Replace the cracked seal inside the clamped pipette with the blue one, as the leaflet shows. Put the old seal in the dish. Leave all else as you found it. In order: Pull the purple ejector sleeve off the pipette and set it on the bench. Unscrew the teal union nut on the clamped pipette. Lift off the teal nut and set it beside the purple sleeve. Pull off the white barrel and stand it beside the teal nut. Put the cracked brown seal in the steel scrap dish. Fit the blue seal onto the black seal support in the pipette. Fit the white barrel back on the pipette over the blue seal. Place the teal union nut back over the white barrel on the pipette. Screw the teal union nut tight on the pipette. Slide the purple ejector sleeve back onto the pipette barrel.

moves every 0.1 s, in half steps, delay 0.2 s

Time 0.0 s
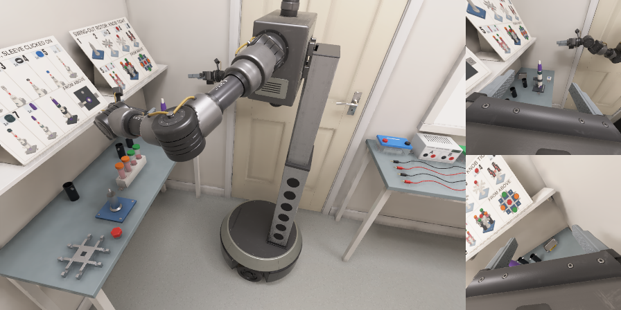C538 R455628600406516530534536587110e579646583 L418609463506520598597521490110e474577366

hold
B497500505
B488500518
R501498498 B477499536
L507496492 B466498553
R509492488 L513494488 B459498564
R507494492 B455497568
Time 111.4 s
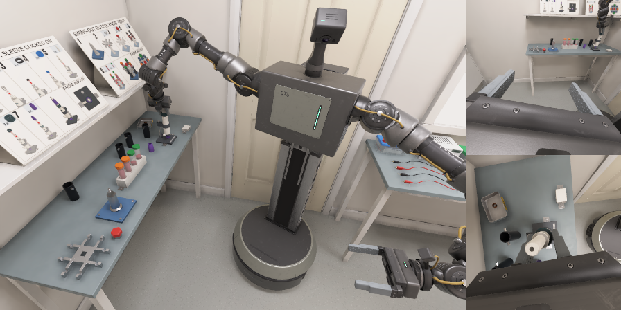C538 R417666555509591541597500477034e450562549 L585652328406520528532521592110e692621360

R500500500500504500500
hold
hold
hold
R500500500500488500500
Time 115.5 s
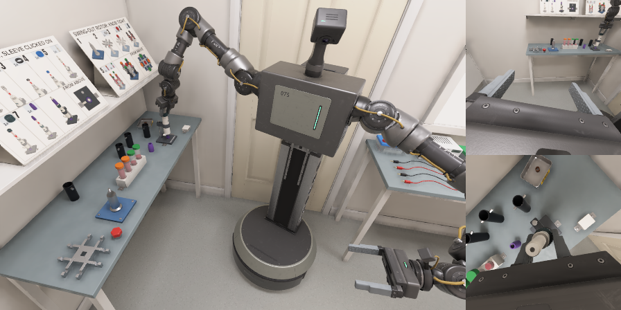C538 R417666555476591534581500558035e458553554 L585652328406520528532521592110e692621360

R502500501502594501500e462540476
R502500501502574501500
R502500501502552501500
R500500500500532500515
R500500500500514500500
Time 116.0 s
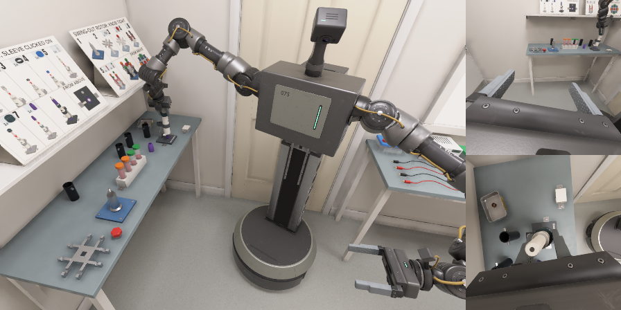C538 R417666555509591541598500480035e450562549 L585652328406520528532521592110e692621360

hold
hold
R500500500500500500500
hold
hold
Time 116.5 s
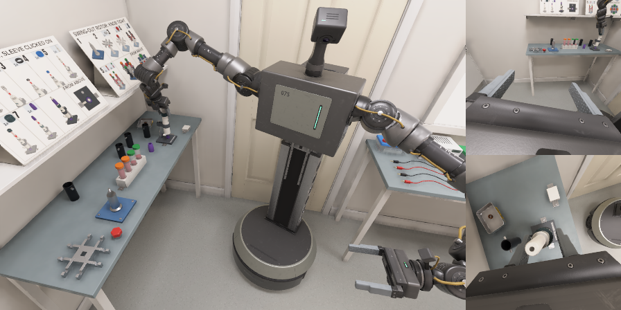C538 R417666555513591540596500471050e449563549 L585652328406520528532521592110e692621360

hold
R500500500500488500500
R500500500500474500500
R500500500500452500500
R499500502500432500500
R497498501500410500500
R498498499500396500500
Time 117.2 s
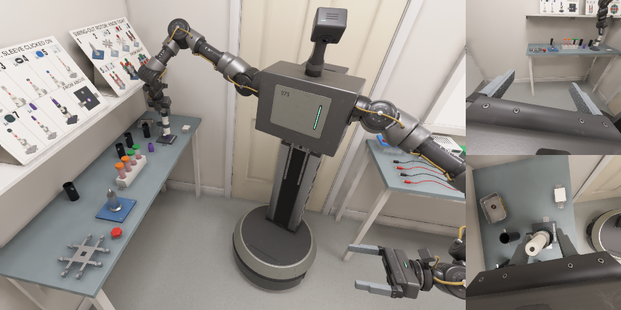C538 R417667555499591542600500502050e452559550 L585652328406520528532521592110e692621360

R499498497500384500500
R501500498498380499500
R500500500498380499500
R498500499500384500500
R498500499499384502500
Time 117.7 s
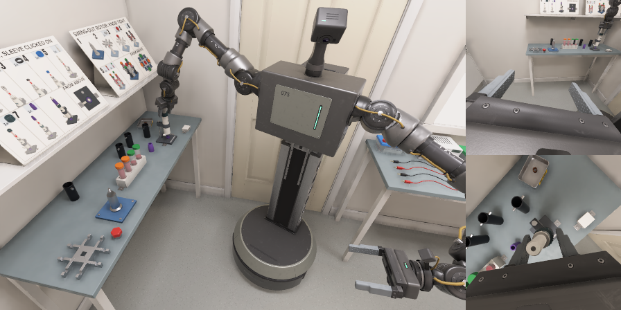C538 R417666554463591519544499590050e465550560 L585652328406520529532521592110e692621360

R499500497498384499500
R499498497498380499500
R500498496500376500500
R500500496499378502500
R501500498499384502500
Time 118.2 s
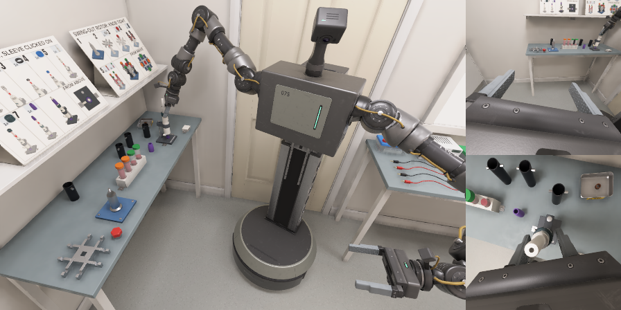C538 R417666554463591481454500589050e477550571 L585652329406520529532521592110e692621360

R501500498500396500500
R503500499500410500460
R503500499500432500460
R503500499500454500460
R501500498500484500460
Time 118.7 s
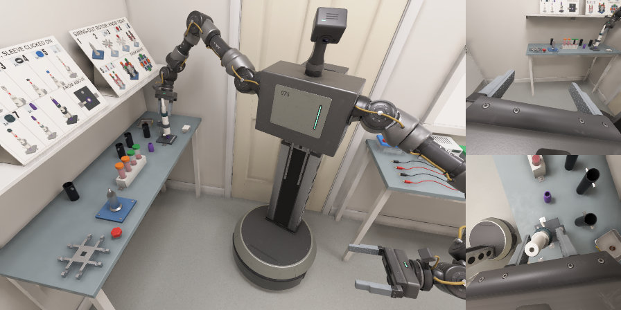C538 R417666554490591459403500523046e469555568 L585652328406520528532521592110e692621360

R500500500500512500490
R498500499500540500490
R498500499500562500490
R497500501500584500500
R497500501500600500500
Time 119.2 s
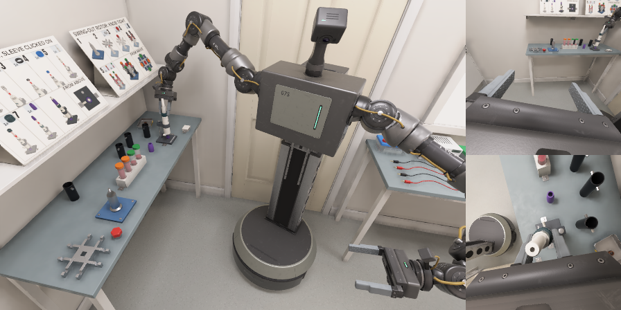C538 R417666553484591461408500539035e471554569 L585652328406520529532521592110e692621360

R497502501500612500500
R497502501500620500500
R499502504500622500500
R499502502500618500500
R499502502500616500500
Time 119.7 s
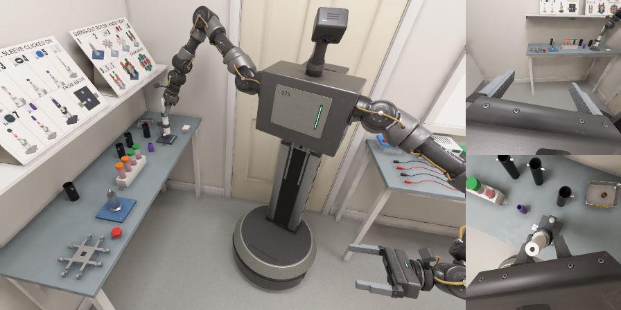C538 R417666554459591492481500598035e476550570 L585652329406520528532521592110e692621360

R499502502500614500500
R499502502500614500500
R499500502500618500500
R501500503500622500500
R501500503502618501500e442544457
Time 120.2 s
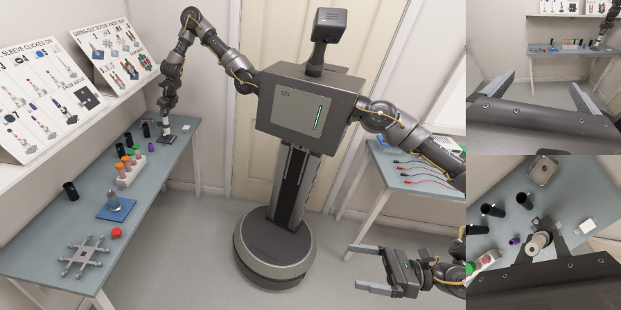C538 R417666554476591534581500559035e461552557 L585652328406520528532521592110e692621360

R502500501502608501500
R502500501502594501500
R502500501500574500500
R502500501500554500500
R502500501500534500515
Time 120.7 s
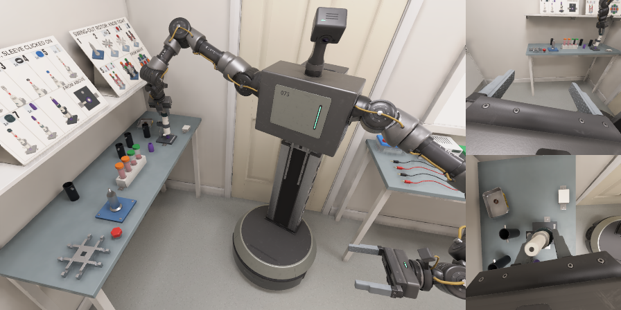C538 R417667555506591542599500485035e451562550 L585652329406520528532521592110e692621360

hold
hold
hold
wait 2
R500500500500488500500
R500500500500472500500
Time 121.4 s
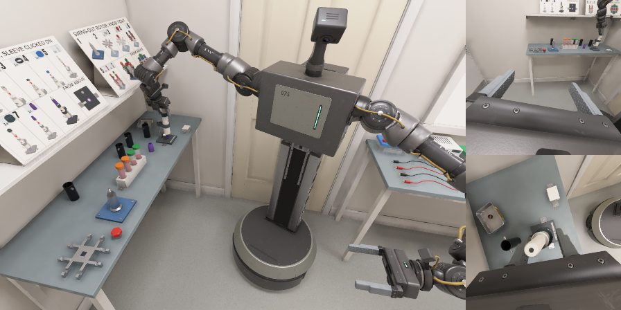C538 R417667555513591540596500471050e449564550 L585652328406520528532521592110e692621360

R500500500500452500500
R497500501500432500500
R497500501500410500500
R498498499500396500500
R499498497500386500500
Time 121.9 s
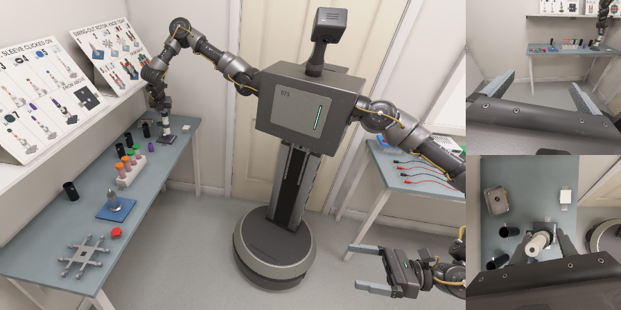C538 R417667555492591542598499519050e454558552 L585652328406520528532521592110e692621360

R499500497500380500500
R500500500500382500500
R500500500498386499500
R498498499498388499500
R499500497498386499500
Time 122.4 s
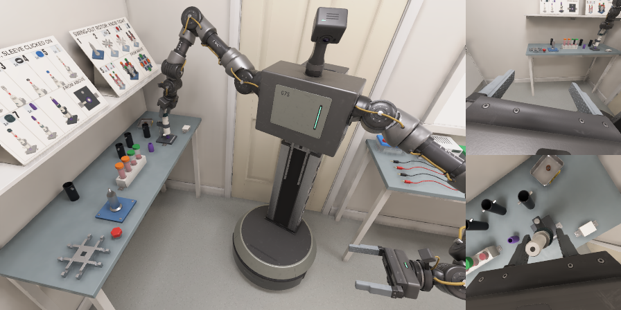C538 R417667554461591515535499593050e469549564 L585652328406520529532521592110e692621360

R499500497499382502500
R500500496499378502500
R499498497500378500500
R499500497500380500500
R501500498500392500500
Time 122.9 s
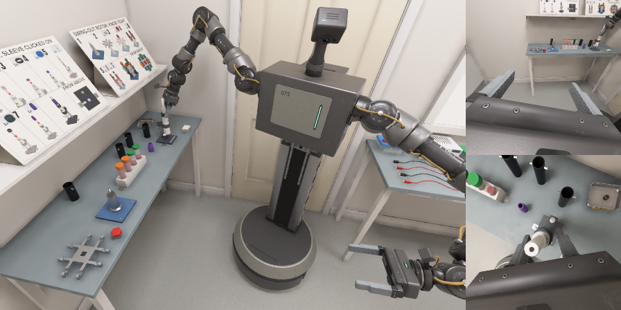C538 R417667554470591471430500572050e477551572 L585652329406520528532521592110e692621360

R503500497498408499460
R503500497498430499460
R503500499500452500460
R501500498500480500460
R500500500500510500464
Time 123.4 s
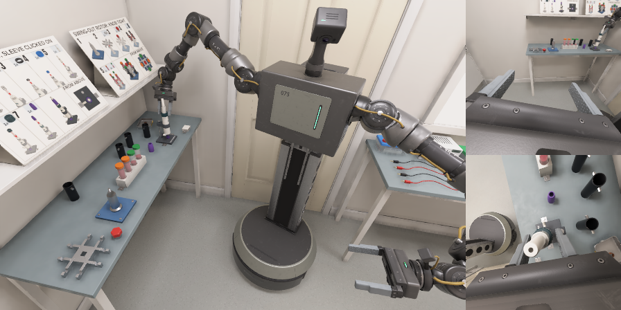C538 R417667553494591458401500515036e468555567 L585652328406520528532521592110e692621360

R500500500500538500500
R499500502500560500500
R497500501500582500500
R497500501500600500500
R497500501500612500500
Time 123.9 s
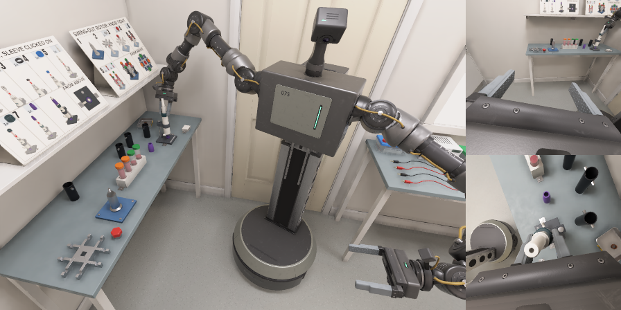C538 R417667553478591464414500551035e473553571 L585652328406520528532521592110e692621360

R499500504500618500500
R499500504500620500500
R499500502501620498500
R499500502500616500500
R499500502500612500500
